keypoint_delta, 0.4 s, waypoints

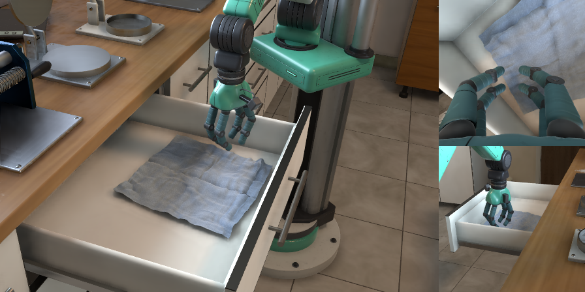R 59 634 997, 5 100 -3, -78 2 -63, 24, tips 18 -20 147, 18 20 146, -18 20 147, -18 -20 147. Camera 1433, 3 55 84, 100 -5 0

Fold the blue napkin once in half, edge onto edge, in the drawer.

R488506507473502513503500499t500500500i500500500m500500500r500500500
